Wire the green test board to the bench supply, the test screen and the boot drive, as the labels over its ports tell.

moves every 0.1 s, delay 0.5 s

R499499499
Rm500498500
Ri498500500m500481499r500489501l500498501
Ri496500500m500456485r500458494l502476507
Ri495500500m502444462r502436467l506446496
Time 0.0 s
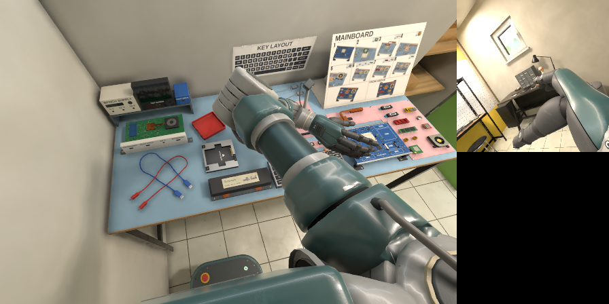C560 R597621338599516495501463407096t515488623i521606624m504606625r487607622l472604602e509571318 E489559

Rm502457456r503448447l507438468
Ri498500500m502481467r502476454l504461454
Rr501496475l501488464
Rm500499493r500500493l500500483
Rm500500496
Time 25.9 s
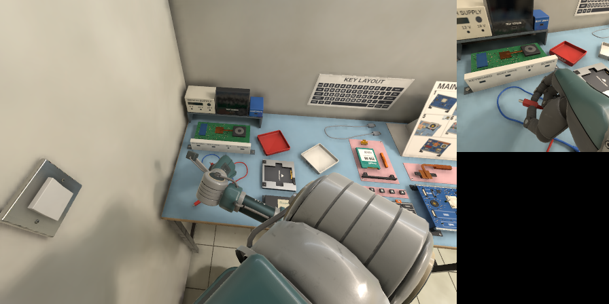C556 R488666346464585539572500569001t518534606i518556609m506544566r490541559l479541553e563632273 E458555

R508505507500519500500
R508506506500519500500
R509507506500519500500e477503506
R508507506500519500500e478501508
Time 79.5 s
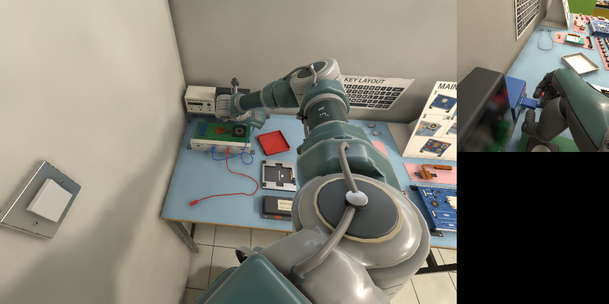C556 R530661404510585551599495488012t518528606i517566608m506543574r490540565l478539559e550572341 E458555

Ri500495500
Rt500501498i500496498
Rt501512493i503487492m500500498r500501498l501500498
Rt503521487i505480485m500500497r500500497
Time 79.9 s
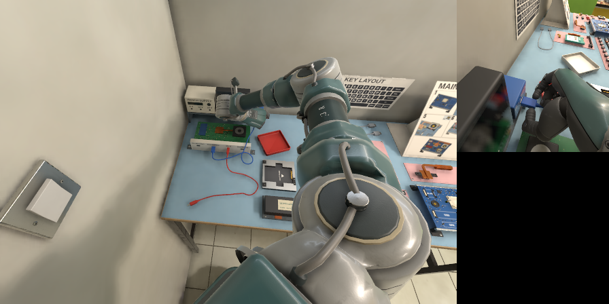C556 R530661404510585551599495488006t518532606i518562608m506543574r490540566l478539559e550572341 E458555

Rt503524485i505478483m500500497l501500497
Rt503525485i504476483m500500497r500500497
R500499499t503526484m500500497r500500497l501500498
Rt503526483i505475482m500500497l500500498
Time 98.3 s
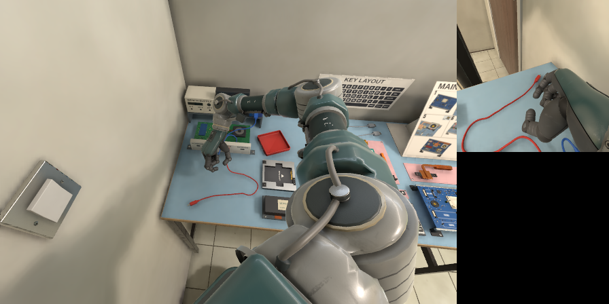C556 R494661340527585454418495443011t517529607i518566608m506543574r490540566l478539560e556580337 E458555

R494502488500519500500
R495502488500519500500
R495502487500519500500
R494501487500519500500
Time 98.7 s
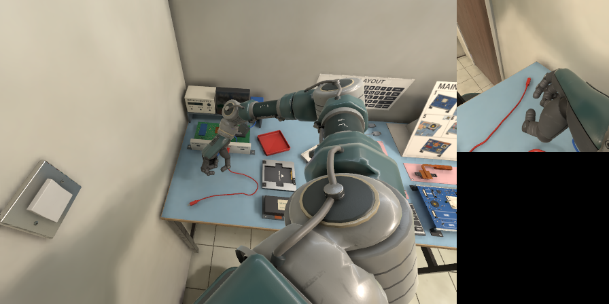C556 R492662335513585449405495468011t517529607i518566608m506543574r490540566l478539560e565578334 E458555

R493502487500519501500
R493502486500518501500
R494502486500518500500
R494501487500519500500
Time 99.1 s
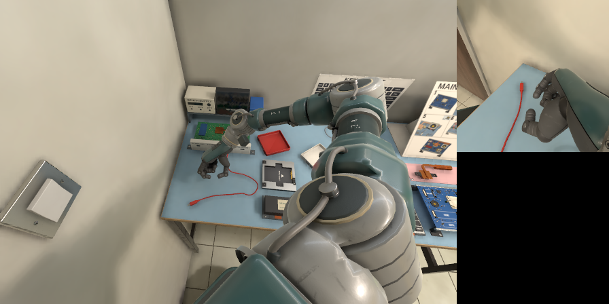C556 R489663330498584446400495496011t517529607i518566608m506543574r490540566l478539560e573575330 E458555

R493502487500519500500
R493502486500519500500
R493501486500519500500
R493501487500519500500
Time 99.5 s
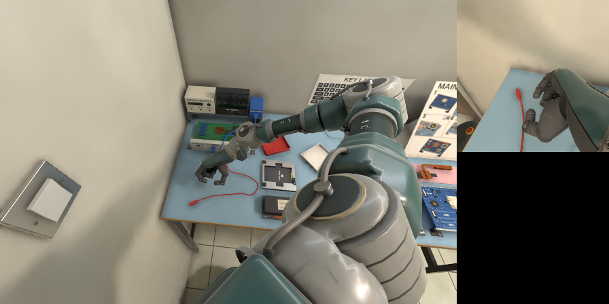C556 R485664325484584449403495523011t517529607i518566608m506543574r490540566l478539560e578573328 E458555

R492502487500519500500
R492502486500519500500
R492501486500519500500
R492501486500519500500
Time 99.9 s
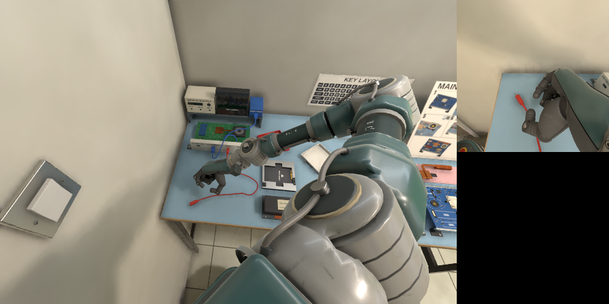C556 R482665320470584455413495549011t517529607i518566608m506543574r490540566l478539560e580573326 E458555

R493501487500518500500
R494502488500516500500
R495501490500513500500
R497501493500509500500
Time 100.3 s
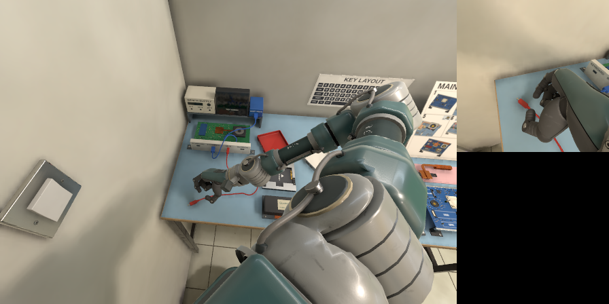C556 R479666316460584463428496569011t517529607i518566608m506543574r490540566l478539560e580576325 E458555

R498500496
hold
hold
hold
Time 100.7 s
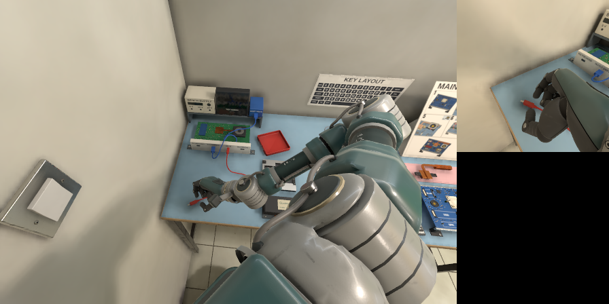C556 R476667311451584475450496586011t517529607i518566608m506543574r490540566l478539560e578585324 E458555

hold
hold
R499500499
hold
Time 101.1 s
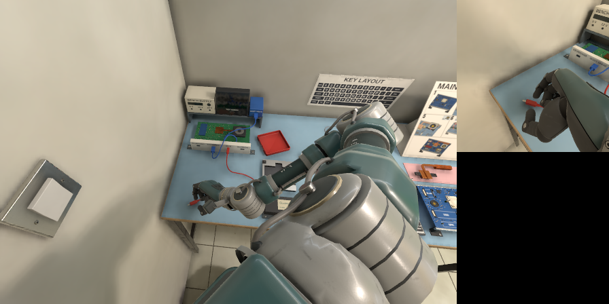C556 R475667310450584478455496589011t517529607i518566608m506543574r490540566l478539560e577586323 E458555

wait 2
R497507504
R493515509501501501500
R490522514500502501500
R490527515500502501500
R492525511
R496520504
R499514500
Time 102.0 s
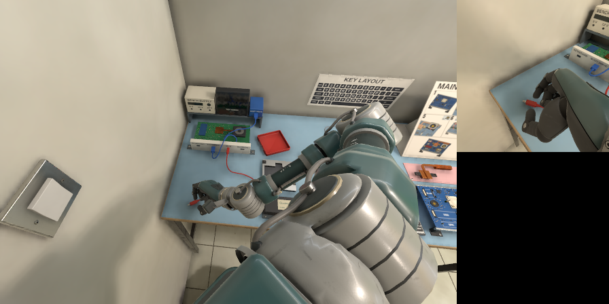C556 R475668311450584478455496589011t517529607i518566608m506543574r490540566l478539560e577587323 E458555

R501510498
R500505498
hold
R500502499
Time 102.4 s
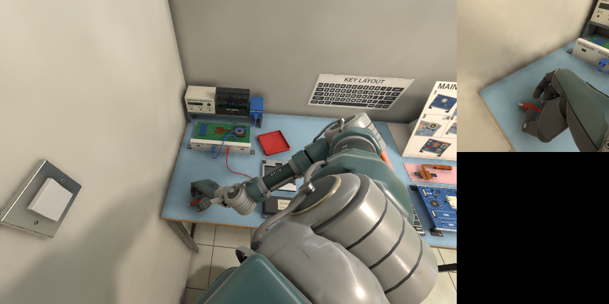C556 R471678317448583479456495590011t517529607i518566608m506543574r490540566l478539560e573594322 E458555

Rt499498501
hold
R500501499
Rt499501501i500497500
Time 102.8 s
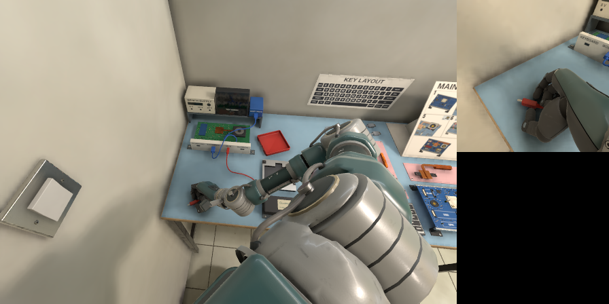C556 R470683317448583479456495590010t518530606i518566608m506543574r490540566l478539560e571597321 E458555

Rt499504501i500495500
hold
Ri500495500
Rt499503500i501495500
Ri501495500
Rt499503500i501495500
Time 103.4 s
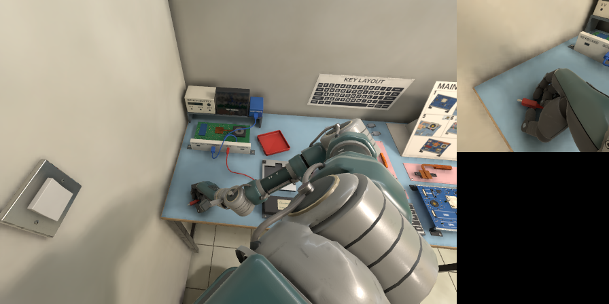C556 R470683317448583479456495590009t518530606i518564608m506543574r490540566l478539560e571597321 E458555

Ri500495500
Rt499500500i500499499
Rt499503499i500496498m500501499r500500499l500500499
Rt499506497i501494496m501500497r500500497l501500497
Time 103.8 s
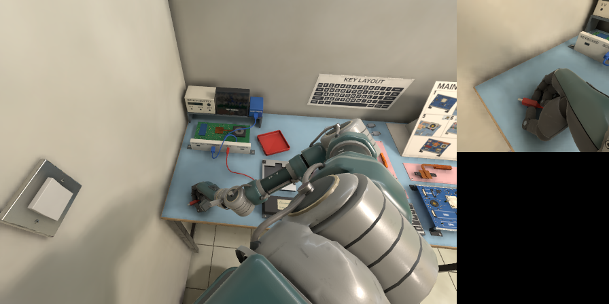C556 R470683317448583479456495590003t518533606i518559608m506543574r490540566l478539560e571597321 E458555

Rt500507497i502493496
R500500500m500500497r500500497e499498502
R500496500m500500497r500500497l501500498e500496503
R500491499m500500497l501500498e502494503
R500485498t500504499i500495498m500500497r500500497l500500498e504491503
R500481498t500502499i499496498m500500497r500500497l500500498e505488504
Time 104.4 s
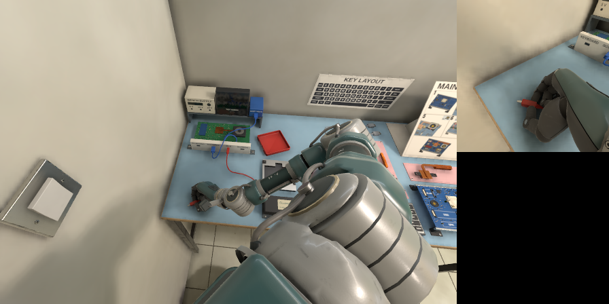C556 R470683317448583479456495590001t518534606i519556608m506543572r490540564l479539558e571597321 E458555

R500483499m500501498r500501498l500501498
R499488499t500502499
R500494499r499502500l500501500
hold
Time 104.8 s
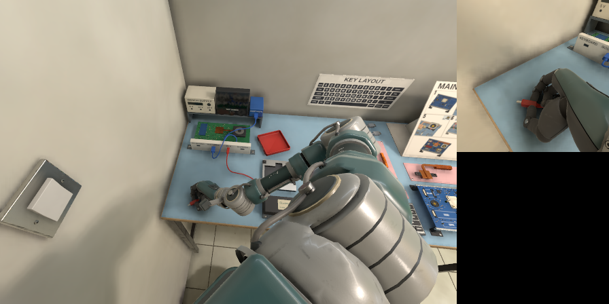C556 R471680317448583479457495590000t518535606i520556608m507543568r490540561l479539555e572594322 E458555

R500499498
hold
R500499499
R500498502499503500500
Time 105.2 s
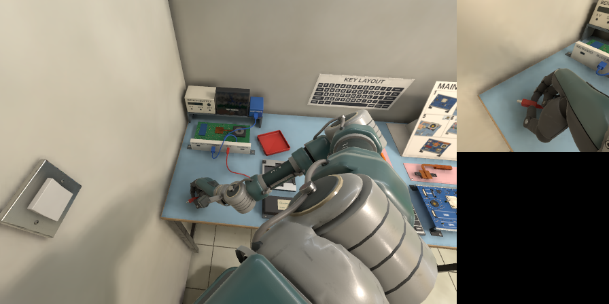C556 R471675317448583480457495590001t518534606i518556608m507544566r491540559l479540553e573592323 E458555

R501497506499506500500
R501494512498510499500
R502491517497514498500
R502489520496517498500
R502490520496518499500
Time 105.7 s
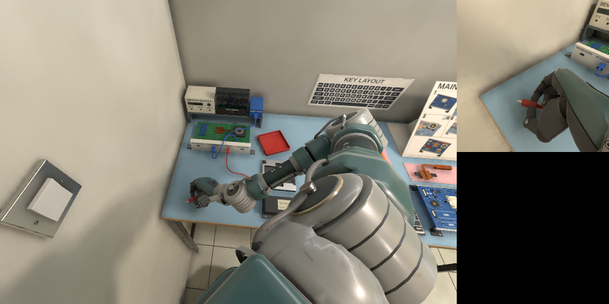C556 R471674317448583479457495590001t518534606i518556608m507544566r490541559l478541554e573591323 E458555

R502491521496518499500
R502491521496518499500
R502491521496518499500e494498505
R502492521496517499500e494497506
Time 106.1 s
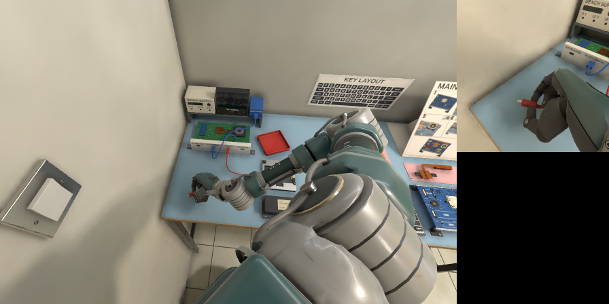C556 R471672322447583484470499595001t518534606i518556608m507544566r490541559l478541554e573591324 E458555

R502492521496517500500
R502493521495518500500
R503494521495518500500
R502494521496518501500
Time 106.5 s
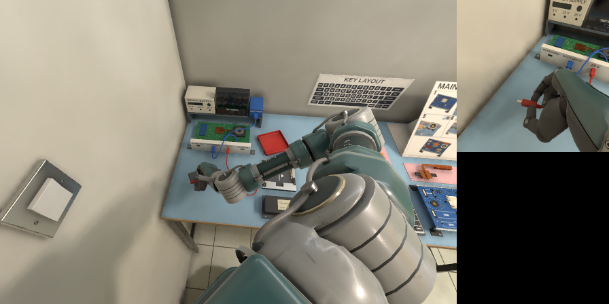C556 R472668332445583493496505600001t518534606i518556608m507544566r490541559l478541554e572591325 E458555

R502494521496518501500
R502494521496518501500
R502494521496518501500
R502494521496518502500
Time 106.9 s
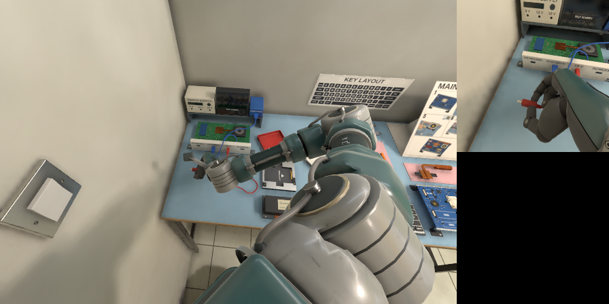C556 R473665342445584502522512597001t518534606i518556608m507544566r490541559l478541554e569590326 E458555

R502494521497518502500e490500505
R502495521497518502500t499502499m500500501
R502496521497518503500
R502496521497518503500
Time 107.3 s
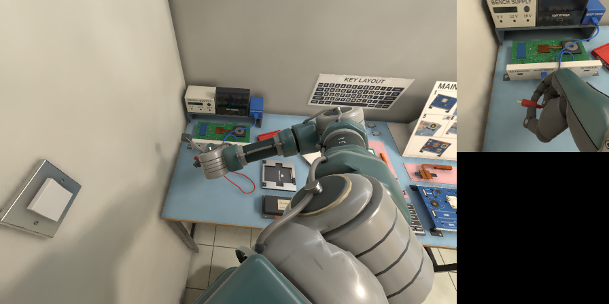C556 R474663352446583511546519587001t518534606i518556608m507544566r490541559l478541554e566592327 E458555

R502496521497518503500
R501496521497518503500
R501497521498518503500e488513497
R502498521498518503500e488517494
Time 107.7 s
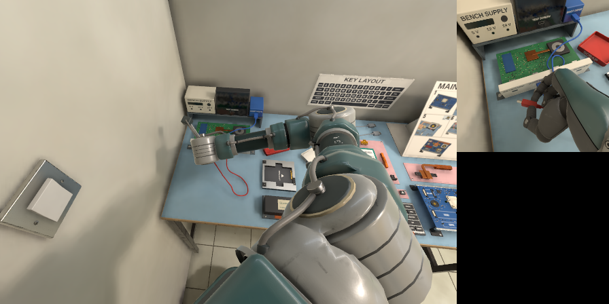C556 R475660362448583521567525570001t518534606i518556608m507544566r490541559l478541554e562593329 E458555

R503499520498518504500e487517493
R502498521499518504500e484516494
R502498521499518504500e482516494
R501499521499518504500e479515494
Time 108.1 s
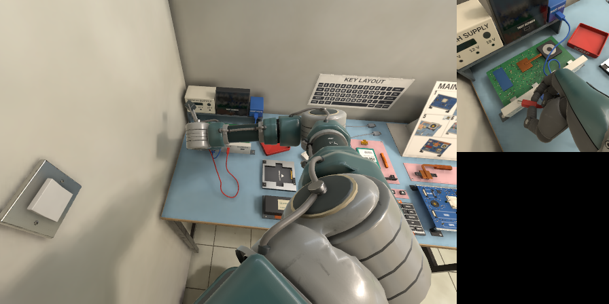C556 R475659372451582530582531549001t517534606i518556608m507544567r490541559l478541554e557595330 E458555

R501499521500518504500e478514494
R502500521500517504500e476512495
R502500521500516504500e475510495
R502502522500514504500e474508496
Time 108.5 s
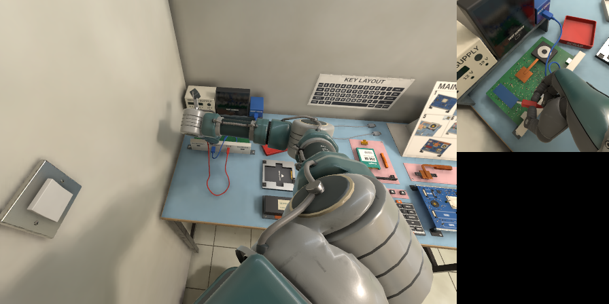C556 R476659382456580541590537525001t517534606i518556608m507544567r490541559l478541554e551602327 E458555

R502504522501510503500e476505498
R502505520501505501500e479503499
R501503514501502500500t500503499e484502499
R500500508t500504498i501495497m500500499r500501499l500500499e489501500
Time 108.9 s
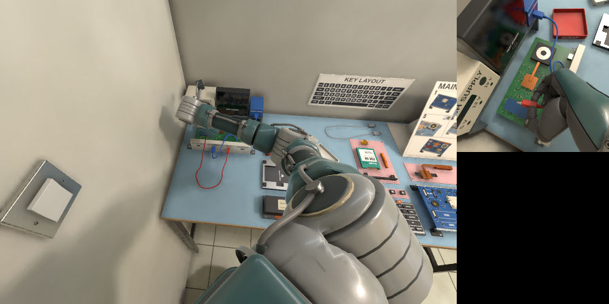C556 R477659392463578550591542501001t517534606i518556608m507544567r490541559l478541554e541608325 E458555

R500499503t500502499i501496498e494500500
hold
Rm500500501r500500501l501500501
hold
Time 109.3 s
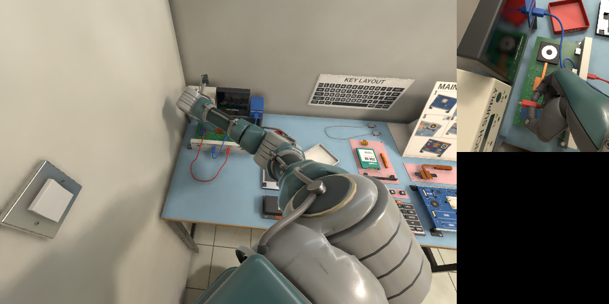C556 R478661402468577555588546487001t517534606i518556608m507544567r490541559l478541554e532611323 E458555

hold
hold
hold
R501498498
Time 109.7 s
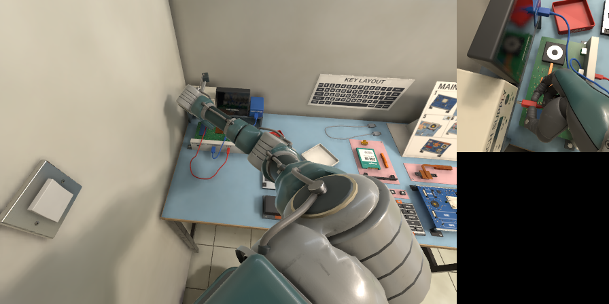C556 R478661404468577556588546487001t517534606i519556608m507544566r490542558l478541553e529611323 E458555

hold
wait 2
R500499500499502500500
R501500501499503501500e490501499
R501500502499504501500e489502498
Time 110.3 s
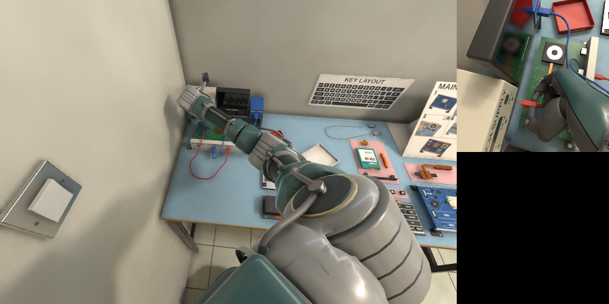C556 R478661404468577556588546487001t517534606i519556608m507544567r490542559l479541554e529611323 E458555

R501500501499504500500
R500498500500503500500
R500499499
hold
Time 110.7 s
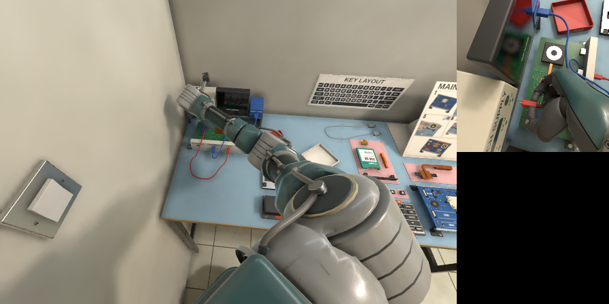C556 R479661405469577556587546485001t517534606i519556608m507544567r490542559l479541554e528611323 E458555

hold
R500499500
R500499501
R500499502
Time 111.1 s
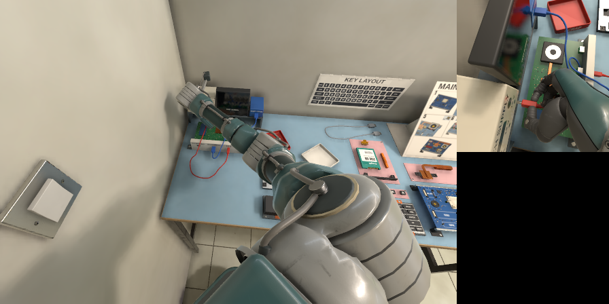C556 R479661405471577556586547481001t517534606i519556608m507544567r490542559l479541554e526611322 E458555

R501499503
R501498503
hold
R500499501t500503499i501495498
Ri501495497m500500499r500500499l500500499
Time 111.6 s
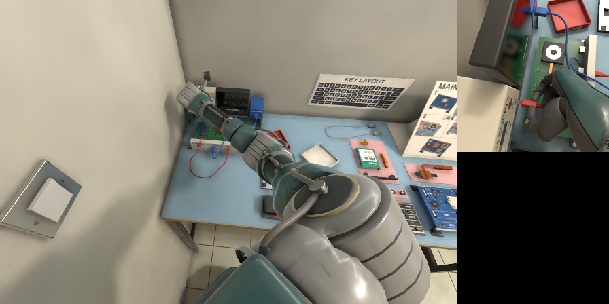C556 R479661406471577556586546481001t517534606i519556608m507544567r490542559l479541554e525611323 E458555

Rt501504498i501494497m500501498r500500498l500500498
Rm500500497r500501497
Rt501505498i501493496m500501497l500501498
R500499498
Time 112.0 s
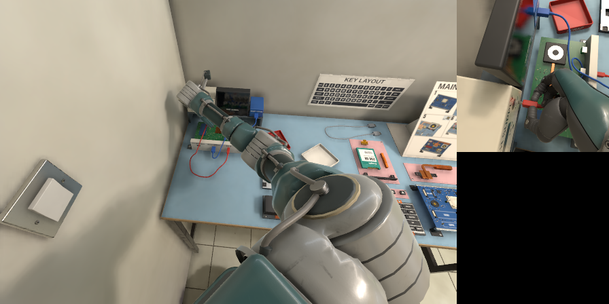C556 R479661407471577556586547481001t517534606i519556608m507544567r490542559l479541554e525610323 E458555

R500499496
R500499494r500500499
R500499494t501502499i501495498
R500499495i500496498m500499502r500500501l501500501
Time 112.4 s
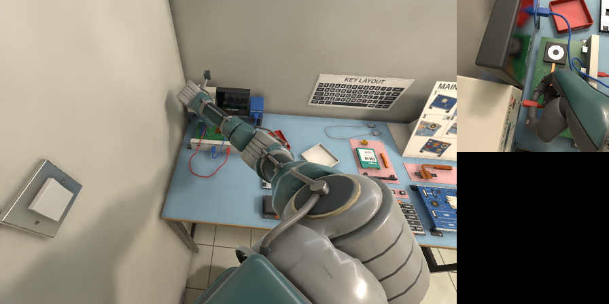C556 R479661408471577556586547481001t516535606i519556608m507545565r490542558l478541552e525610323 E458555

Rr500499502l501499502
Rm500499503
Rr500499502
hold
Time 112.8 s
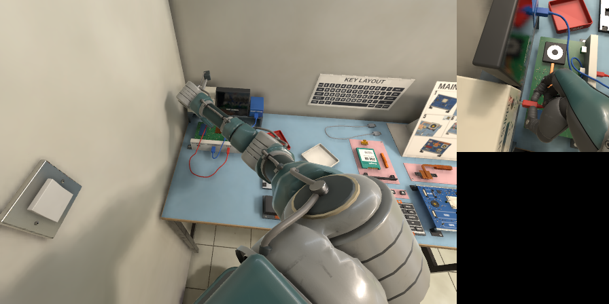C556 R479661406471577556586547481001t516535606i519556608m507545563r490543556l478542551e525611323 E458555

hold
R500498500502499499500
R500498501503498499500
R500499502502498499500
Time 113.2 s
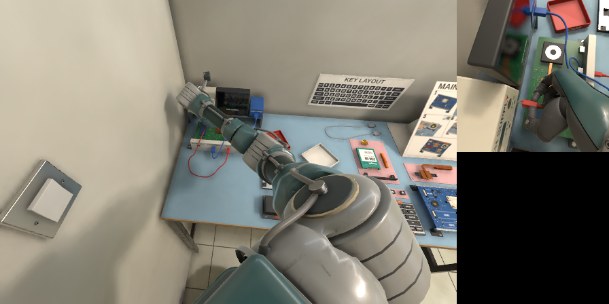C556 R479661406471577556586547481001t517534606i518556609m507544565r490542558l479541553e526611322 E458555

R500499503
R500499503501499500500
R500498502
Ri501495497
R500499501t501503499i501494497r500500499
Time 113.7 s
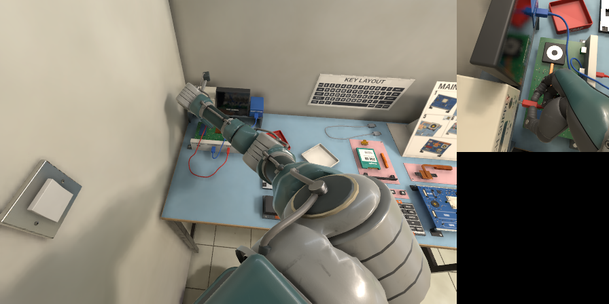C556 R479661406471576558587546483001t517534606i518556609m507544566r490542559l479541553e526611322 E458555

R500499501t501504498m500501499r500501498l500501499
Ri501493496m500501498
Rt502508496i502490494
Rt503516492i504483489m500499500
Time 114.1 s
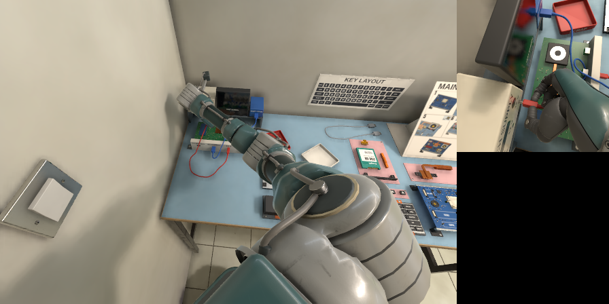C556 R479661408470576558587546485001t517535606i518556609m507544566r490542559l479541553e526611323 E458555

Rt504524484i506476481
Rt504525483i506475480m500500499
Rt504526482i506475479r499500499l500500499
hold
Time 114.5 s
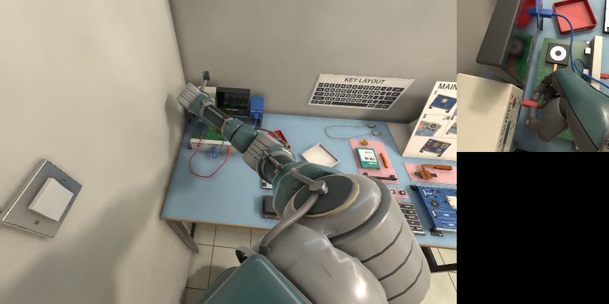C556 R479661408470576558587546485001t517535606i518556608m507545564r490543557l478542552e526611323 E458555

Rr500501499
R500498501m500500499
R500498502
R500498503500500501500
R500498504500501501500
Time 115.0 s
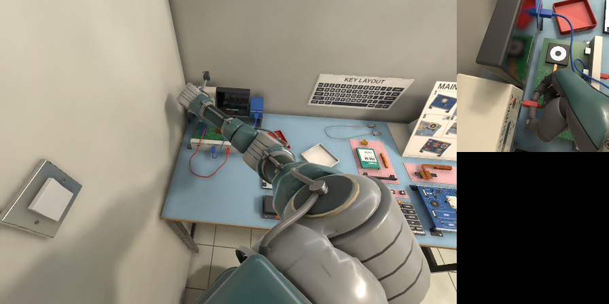C556 R479661408470576558587546485000t516535606i519557609m507545564r490543557l478542552e526611323 E458555

R500497506499502500500
R500497507499502500500
R500497506499502500500
R501497505t508524483i506473477
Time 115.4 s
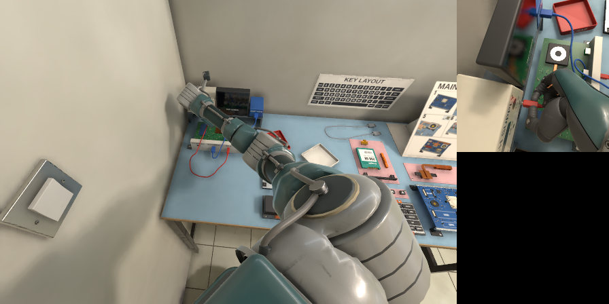C556 R479661408470576558587546484000t516536606i519557609m507545563r490543556l478542551e526611323 E458555

hold
hold
hold
R501497503500501501500
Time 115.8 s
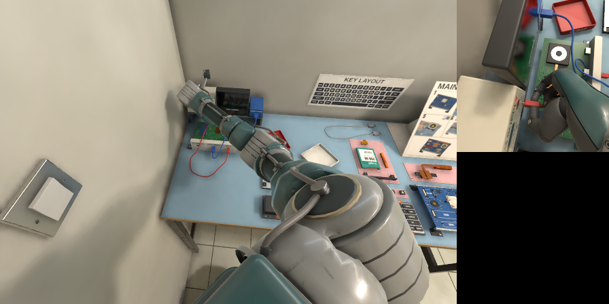C556 R479661410471577557587546482000t514536605i519557609m507545563r490543556l478542551e524610324 E458555

R500497503500502501500
R500497503500502500500
R500497504500503500500
R501497506
